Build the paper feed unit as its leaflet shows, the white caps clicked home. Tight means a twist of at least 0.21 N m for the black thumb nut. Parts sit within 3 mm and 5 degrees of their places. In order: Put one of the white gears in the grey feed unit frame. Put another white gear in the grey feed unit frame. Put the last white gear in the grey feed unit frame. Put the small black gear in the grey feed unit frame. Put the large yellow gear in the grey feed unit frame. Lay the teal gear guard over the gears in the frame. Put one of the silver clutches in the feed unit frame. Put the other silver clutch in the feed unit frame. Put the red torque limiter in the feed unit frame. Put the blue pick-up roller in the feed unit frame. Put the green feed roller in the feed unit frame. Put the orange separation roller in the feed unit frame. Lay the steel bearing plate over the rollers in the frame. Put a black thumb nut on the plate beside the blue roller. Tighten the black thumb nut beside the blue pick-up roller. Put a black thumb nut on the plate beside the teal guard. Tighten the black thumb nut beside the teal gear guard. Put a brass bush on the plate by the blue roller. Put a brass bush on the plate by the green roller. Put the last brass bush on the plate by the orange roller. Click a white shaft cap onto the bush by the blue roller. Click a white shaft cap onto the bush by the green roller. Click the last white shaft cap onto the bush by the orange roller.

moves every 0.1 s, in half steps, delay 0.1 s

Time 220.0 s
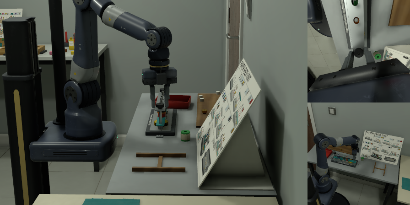C515 R504619667500600501597500525034e444528716

R500500500500390500500
R500500500500392500500
R500500500500390500500
R499498502500390500500
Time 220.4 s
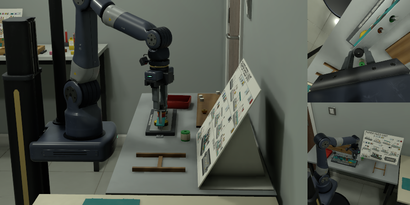C515 R504619667500600501548499588034e444528716

R499498502500390500500
R498500499498390499500
R498500499498390499500
R500500500500390500500
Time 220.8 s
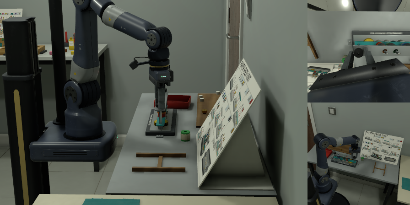C515 R504619667500600501468499595034e444528716

R500500500500390500500
R500500500500390500500
R500498500500390500500
R500498500498390499500
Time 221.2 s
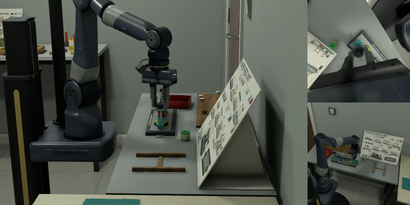C515 R504619668499600501409499541034e444528716

R498500499498390499500
R497500501500392500500
R500500500500394500500
R500500500500428500500
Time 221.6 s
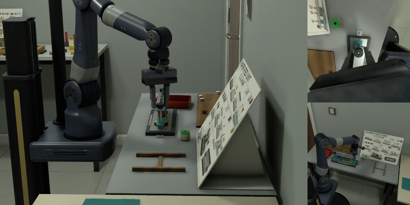C515 R504619668499600501408500461034e444528716

R500500500500472500500
R500500500500494500500
hold
R500498500500500500466
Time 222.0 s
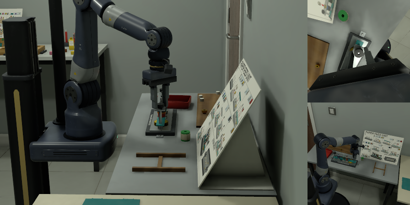C515 R504619668499600501419500441034e444528716

hold
hold
hold
R500500500500504500500
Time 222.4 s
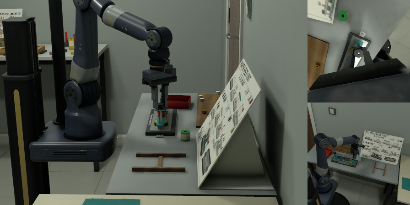C515 R504619667499600501419500441027e444528716

R500500500500538500500
R500500500500580500500
R500500500500602500500
R500500500500608500500
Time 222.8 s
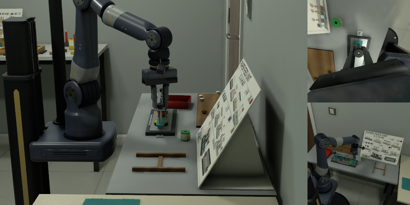C515 R504619667499600501403499477027e444528716

R500500500500610500500
R500500500500610500500
R500500500500610500500
R500500500500610500500
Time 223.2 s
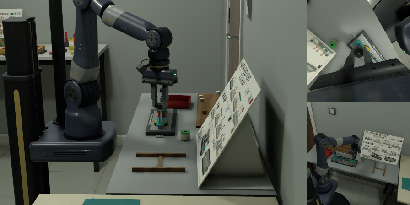C515 R504619667499600501417499555027e444528716

R500500500500610500500
R500500500500610500500
R499500502500610500500
R499500502500608500500
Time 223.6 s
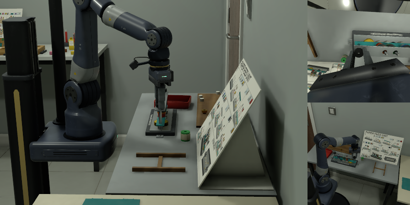C515 R504619667500600500484499599027e444528716

R499500502500610500500
R499500502500610500500
R499500502500610500500
R499500502500610500500
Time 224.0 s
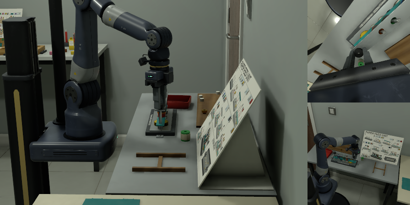C515 R504619667499600500562500579027e444528716

R499500502500608500500
R499500502500608500500
R499500502500610500500
R499500502501610498500
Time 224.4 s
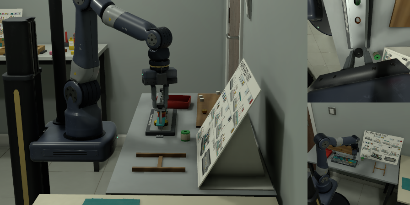C515 R504619667499600500600501509027e444528716

R499500502501608498500
R499500502500608500500
R499500502500610500500
R499500502501610498500
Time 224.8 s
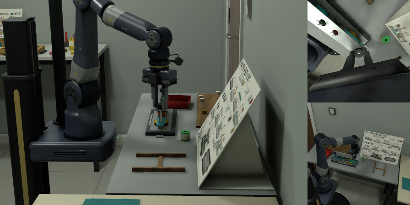C515 R504619667499600500574501433027e444528716

R500500500501610498500
R500500500500610500500
R499500502500610500500
R499500502500606500500
